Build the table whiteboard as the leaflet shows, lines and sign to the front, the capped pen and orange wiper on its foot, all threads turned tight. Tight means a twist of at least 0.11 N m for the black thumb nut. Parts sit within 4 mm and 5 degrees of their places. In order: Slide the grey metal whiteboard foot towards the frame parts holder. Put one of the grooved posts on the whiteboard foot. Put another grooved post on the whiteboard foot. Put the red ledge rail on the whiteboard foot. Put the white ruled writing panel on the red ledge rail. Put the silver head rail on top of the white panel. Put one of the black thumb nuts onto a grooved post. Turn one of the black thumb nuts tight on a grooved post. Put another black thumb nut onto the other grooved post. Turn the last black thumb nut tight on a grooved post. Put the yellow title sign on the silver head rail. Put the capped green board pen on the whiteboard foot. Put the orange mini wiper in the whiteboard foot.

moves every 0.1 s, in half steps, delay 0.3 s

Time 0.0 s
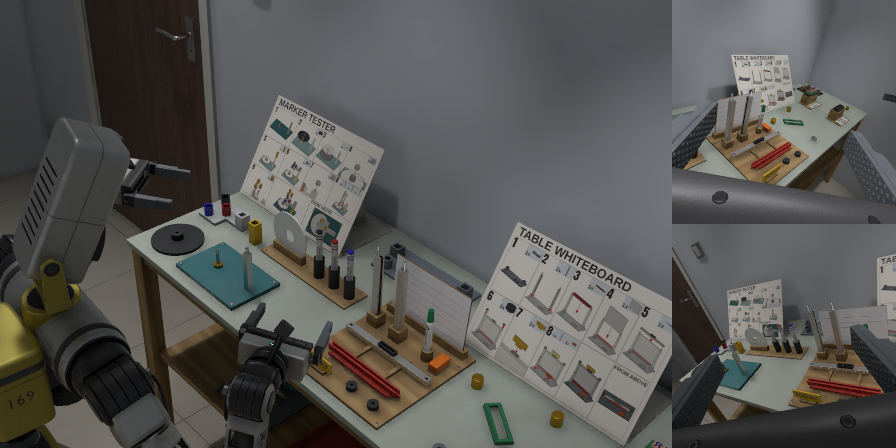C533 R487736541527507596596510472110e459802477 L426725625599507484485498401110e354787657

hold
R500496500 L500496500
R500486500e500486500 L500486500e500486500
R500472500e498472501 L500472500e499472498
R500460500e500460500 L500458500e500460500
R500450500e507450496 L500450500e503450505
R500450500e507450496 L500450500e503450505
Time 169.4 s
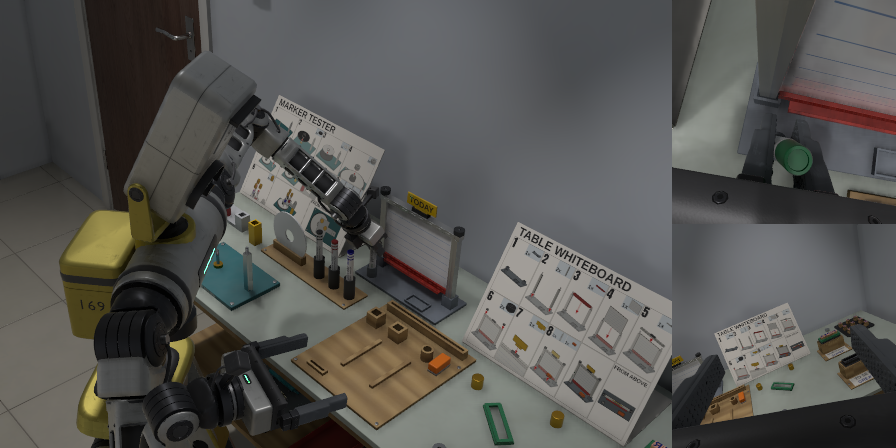C533 R500702473588507547546509412110e435769448 L531806690539585536568500426015e453716683

hold
L500502500500500500540
L500502500500500500540
L500500500500500500540
L500498500500500500513
hold
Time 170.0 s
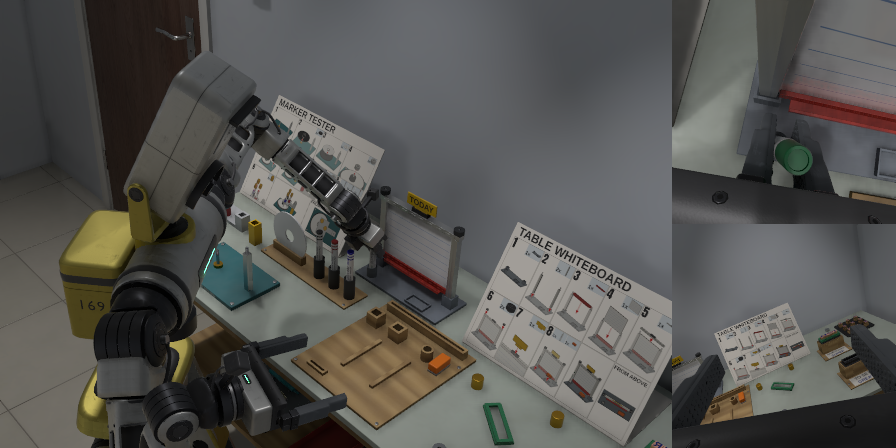C533 R500702473588507547546509412110e435769448 L531807690539585536568500426039e453717683

hold
L495488496
L486468485
L483452468
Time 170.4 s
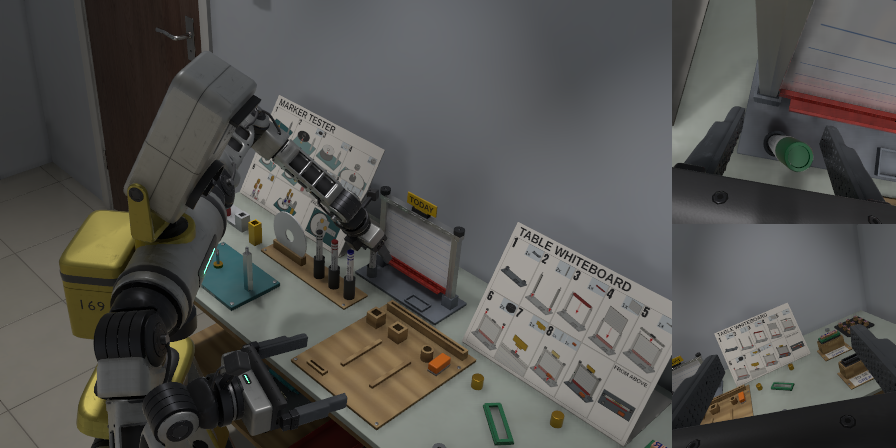C533 R500702473588507547546510412110e435769448 L531807690539585536568500426067e453716683

L484446451
L493452432500506500500
L506464416498516501500
L520480403498534504500
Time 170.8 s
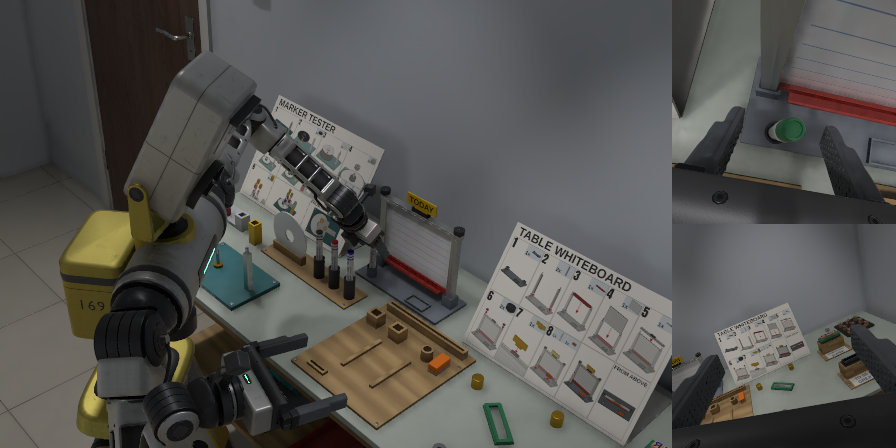C533 R500702473588507547546509412110e435769448 L528799685539585536568500426067e450710684

L530490394498552504500
L539498389498564504500
L542506386498568504500
L547512390498566504500
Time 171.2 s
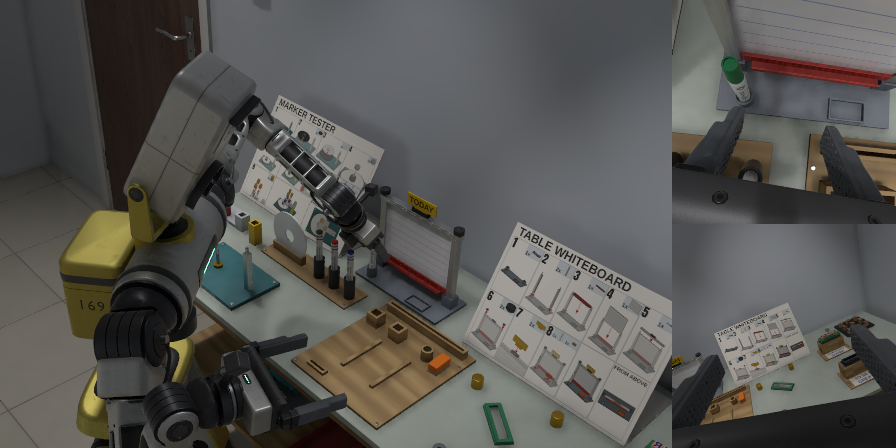C533 R500702473588507547546509412110e435769448 L530792666544585528553500415067e452712683

L549516394500566504500
L550518396500568504500
L551522397500568504500e560564467
L555528402500568504500e567556460
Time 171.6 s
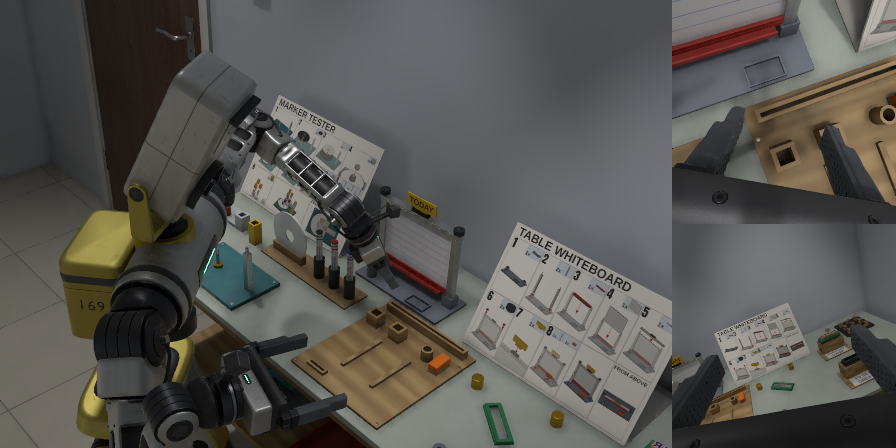C533 R500702473588507547546509412110e435769448 L539794642549587503506500400067e460725681

L555534407502568503500e573556450
L548536418502562503500
L538532436503550501500
L524524459503534501500
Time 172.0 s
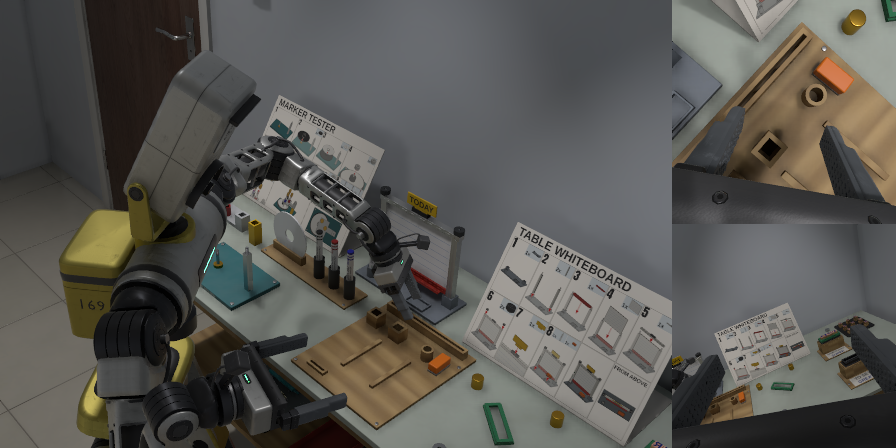C533 R500702473588507547546509412110e435769448 L551799620541589480457500410067e474738672

L510510482500516500500
hold
hold
hold
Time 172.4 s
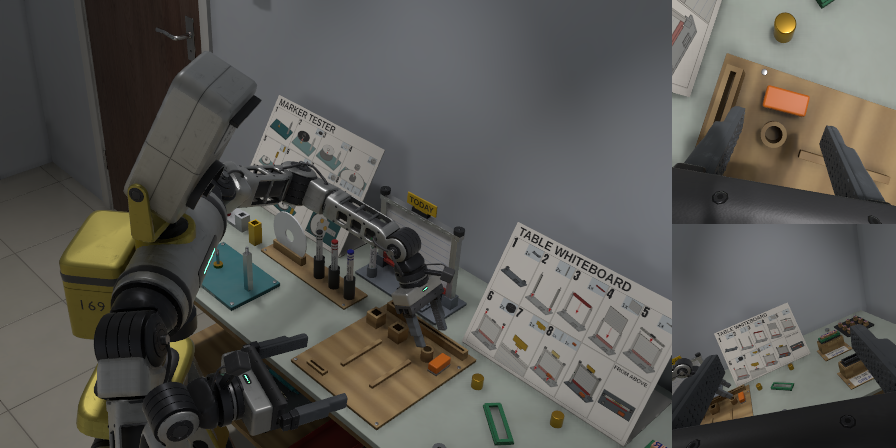C533 R500702473588507547546509412110e435769448 L558805607531590470430500428067e482744665

hold
hold
L499502503
hold
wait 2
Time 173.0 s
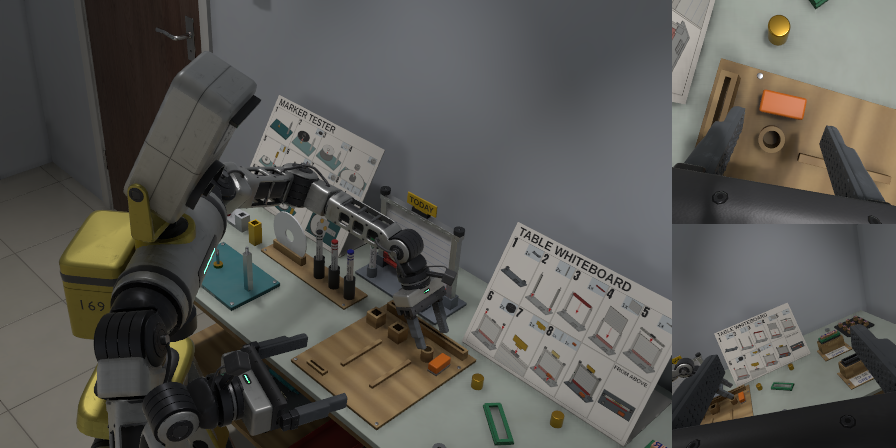C533 R500702473588507547546509412110e435769448 L558805608532590469430500428067e482744665

L507520493
L515540486503500501500
L517550482
L515548483
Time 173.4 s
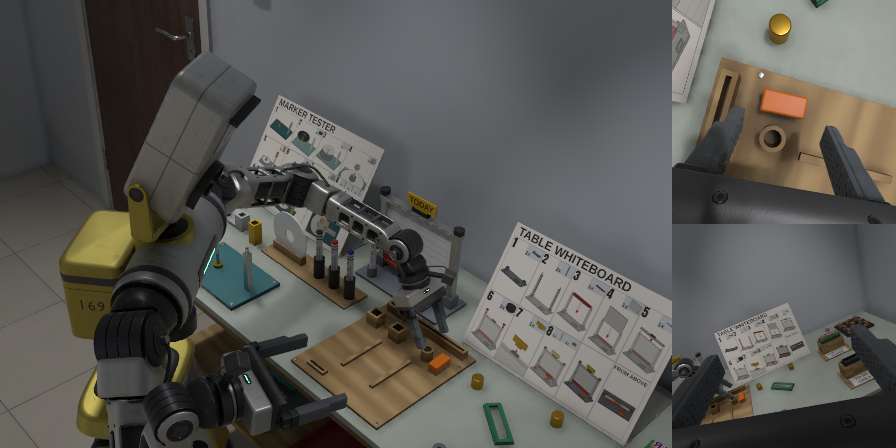C533 R500702473588507547546509412110e435769448 L558807607532590469430500428067e482745664

L513540487
L511528491
L506514494
hold
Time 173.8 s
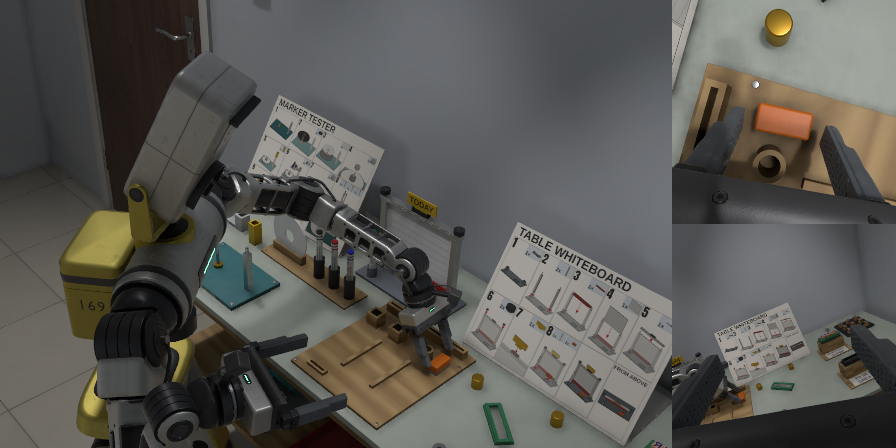C533 R500702473588507547546509412110e435769448 L562817604531590470430500428067e485750658

hold
L499500503500500500478
hold
L500500500
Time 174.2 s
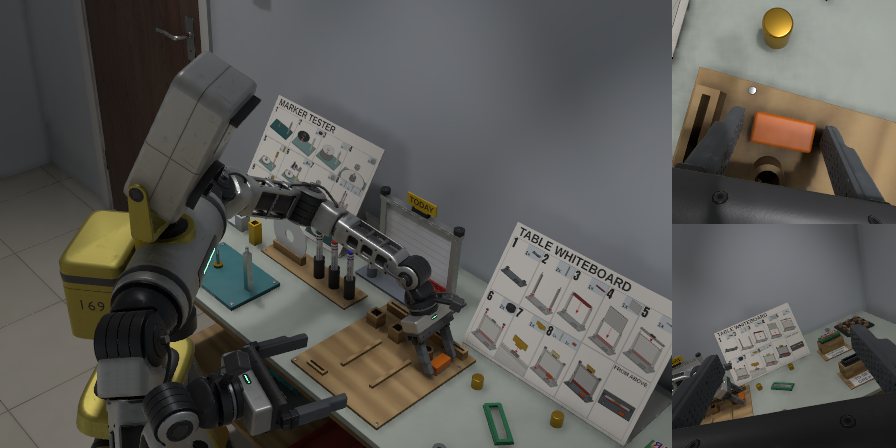C533 R500702473588507547546509412110e435769448 L562819603531590470430500428067e486751657

L500500500500500500492
L500496500
L501480502500494500500
L502458503500486500500
L500442512500472500500
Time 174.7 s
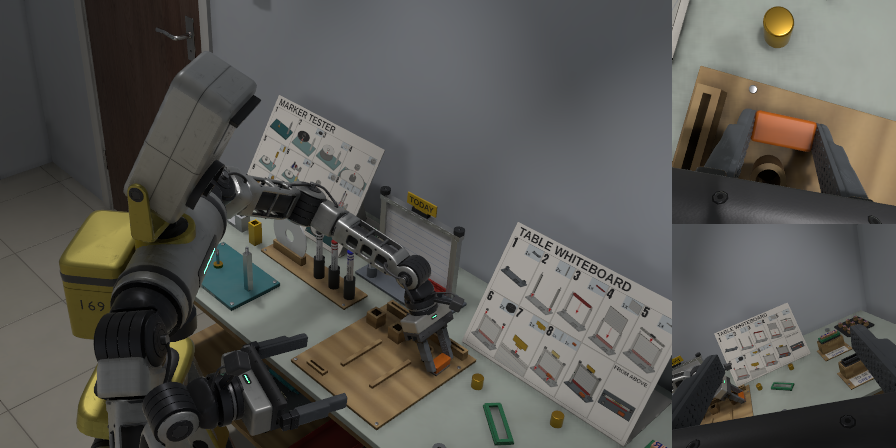C533 R500702473588507547546509412110e435769448 L562819603531590470430500428049e486751657

L499438524500458500500
L495444541500452500500
L491454557500448500500
L488472578500444500500
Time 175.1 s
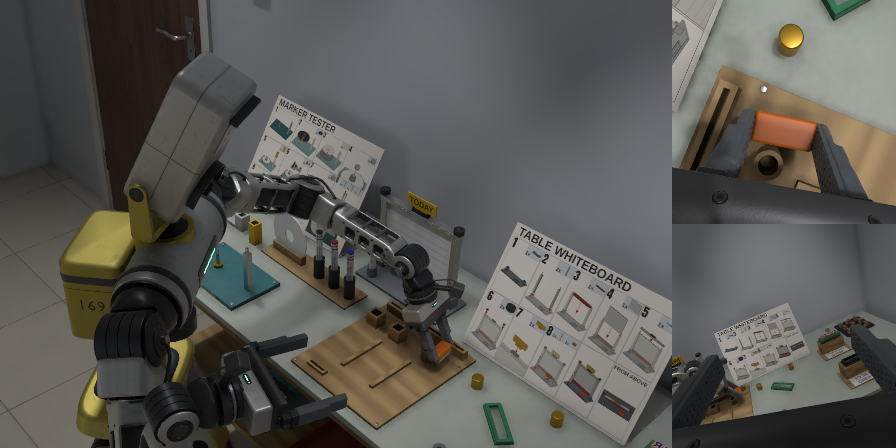C533 R500702473588507547546509412110e435769448 L562808606537590477446501416049e485747661

L484488592498440501500
L483504598498436501500
L483516600500436500500
L484528599500436500500
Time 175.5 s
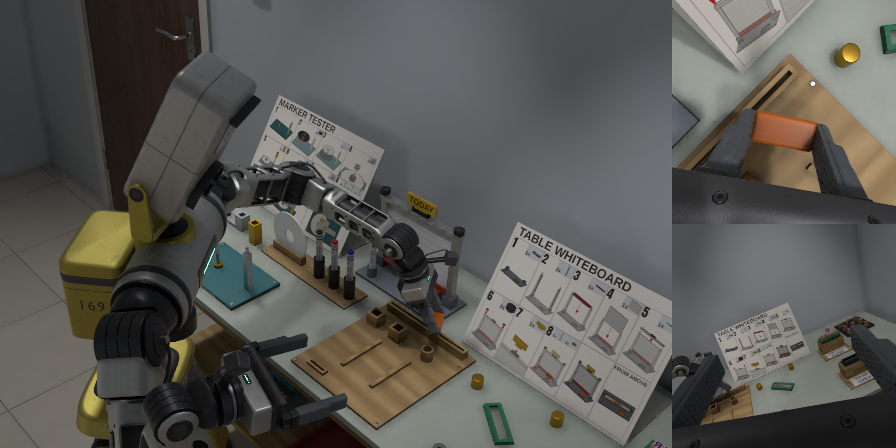C533 R500702473588507547546509412110e435769448 L560801622543590493484500401049e478743668

L485534597500436500500
L486538594502436499500
L487542588502438499500
L493538568500448500500
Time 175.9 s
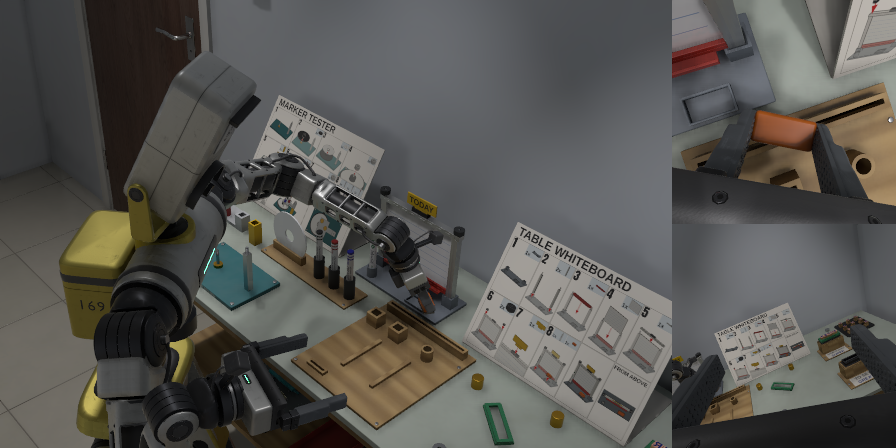C533 R500702473588507547546509412110e435769448 L557806643541590514532500405049e473742672

L498528546500462500500
L500516523500480500500
hold
L500500500
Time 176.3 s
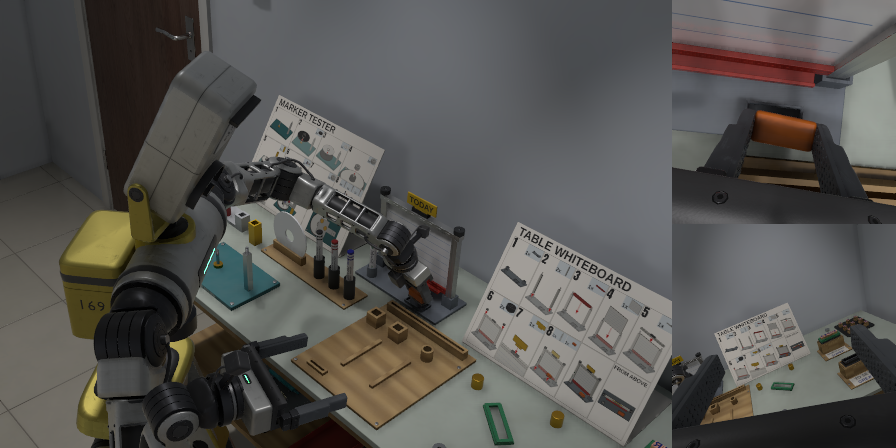C533 R500702473588507547546509412110e435769448 L555814659533590528565500424049e473745670

L500500500500500500500
hold
L499504498
L498510497
L499514498500498500500
L500514500
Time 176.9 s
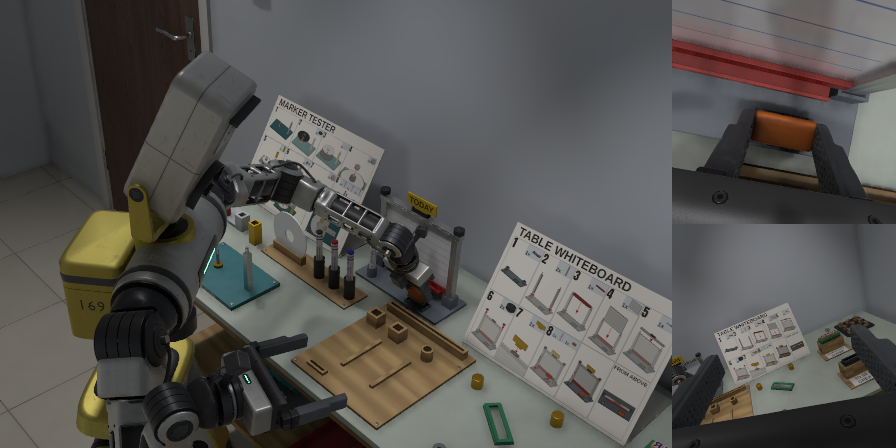C533 R500702473588507547546509412110e435769448 L555815660532590529568500426049e473745670

L502512499
L500510500
L500506500
hold
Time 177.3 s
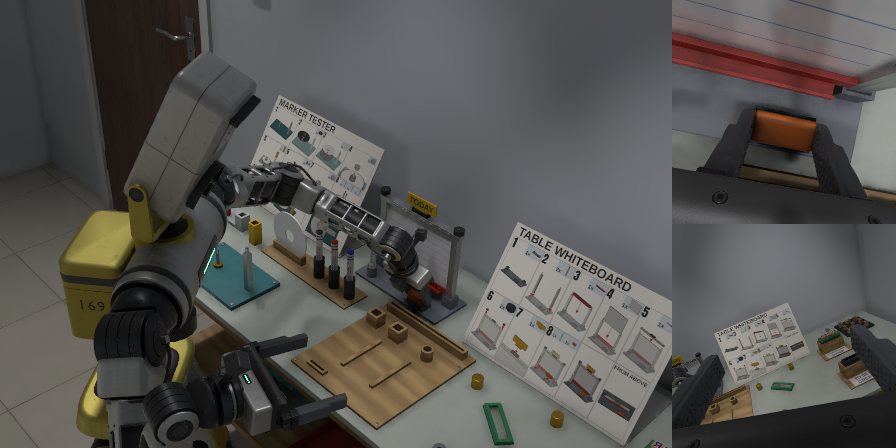C533 R500702473588507547546509412110e435769448 L555817659532590530568500427049e473747669

hold
L500502500498500501511
hold
L500502500500500500500
hold
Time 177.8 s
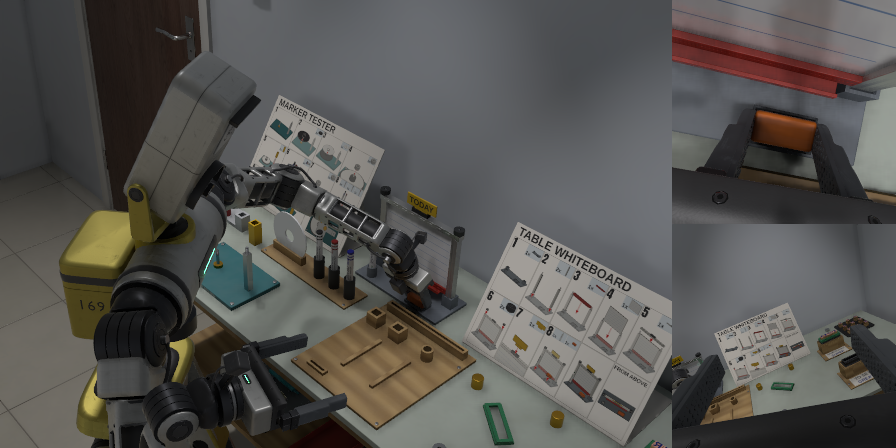C533 R500702473588507547546509412110e435769448 L555818659532590530568500427049e474747669

L495488496
L489466490
L483440487
L480420487e487458525
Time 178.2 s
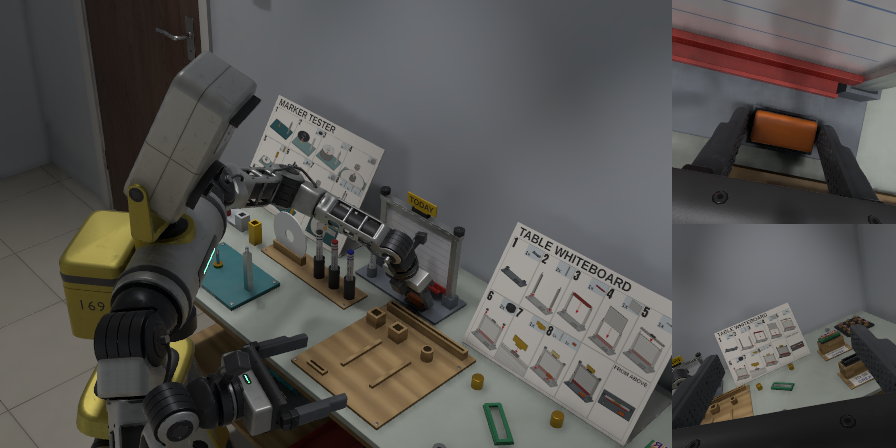C533 R500702473588507547546510412110e435769448 L555819659532590529568500427060e473747669

L482404494e490448525
L488396507
L492392517
L494392520
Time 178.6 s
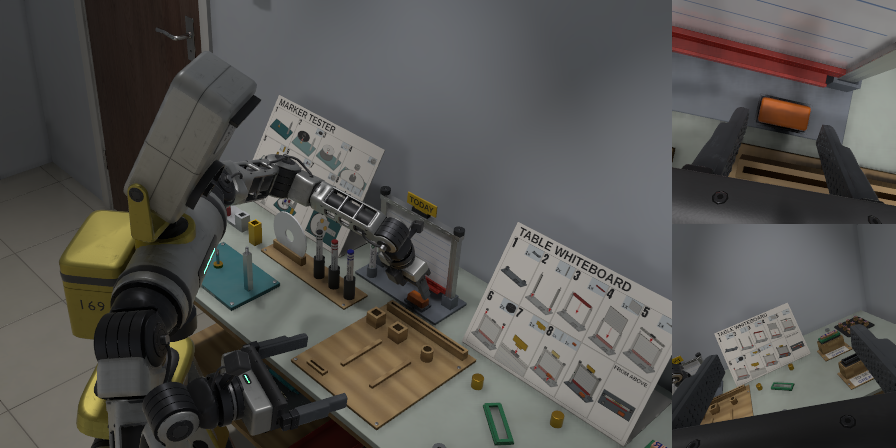C533 R500702473588507547546510412110e435769448 L551804657532590530568500427060e471738674

L495392522
L496392524
L496392524
L494392520
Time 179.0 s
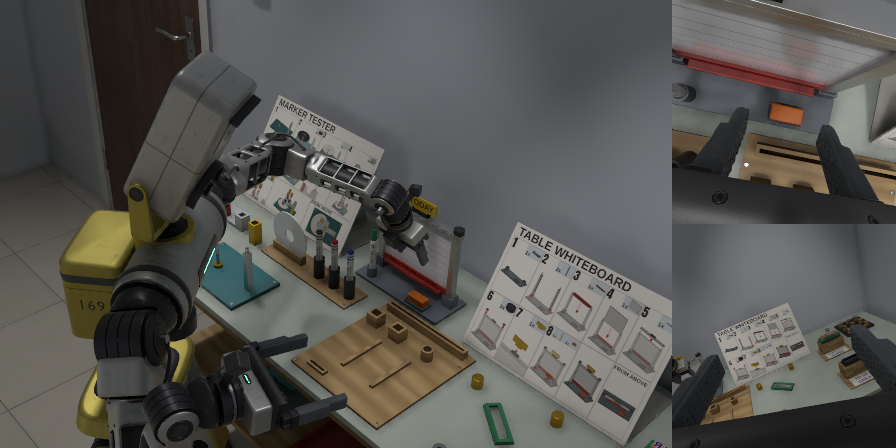C533 R500702473588507547546510412110e435769448 L549781660532590530568500427060e468729678

L494402518
L496422512
L497450507
L499480503
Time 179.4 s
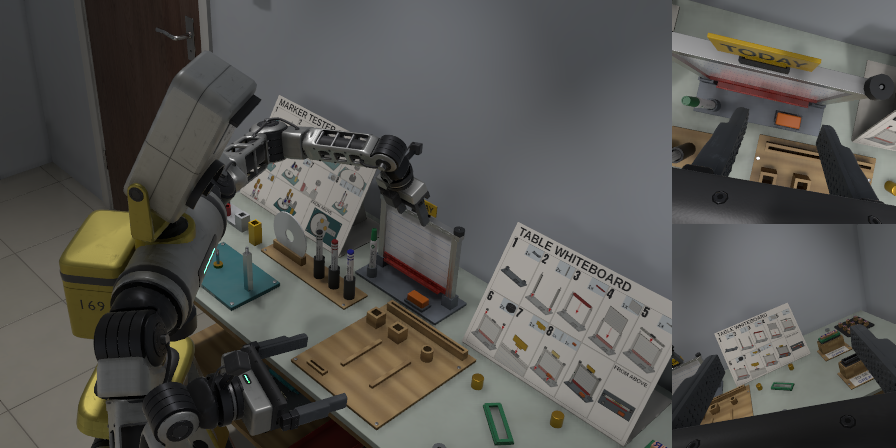C533 R500702473588507547546509412110e435769448 L548757665532590529568500427060e467723679

L501496502
hold
hold
hold
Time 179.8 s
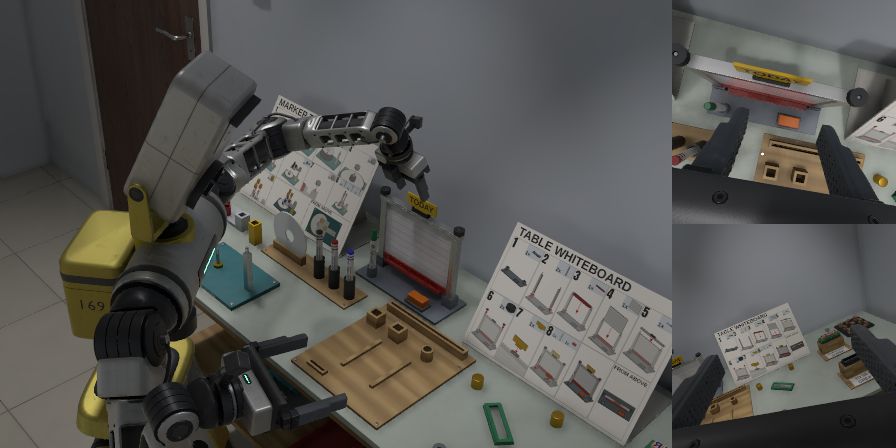C533 R500702473588507547546509412110e435769448 L547748666532590529568500427060e468723679

hold
hold
hold
hold
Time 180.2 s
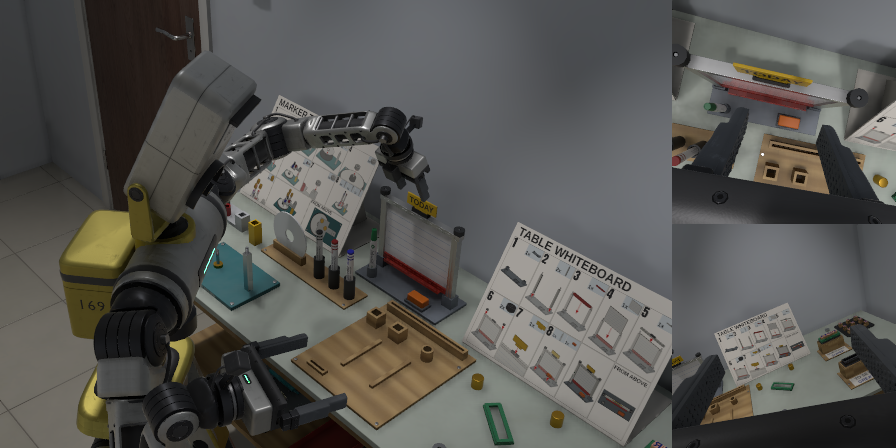C533 R500702473588507547546509412110e435769448 L547748666532590529568500427060e468723679

hold
hold
hold
hold
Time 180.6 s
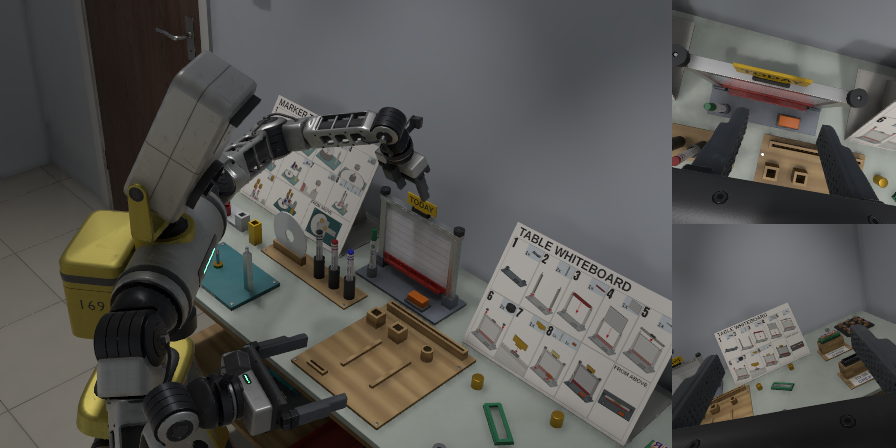C533 R500702473588507547546509412110e435769448 L548748666532590529568500427060e468723679

done
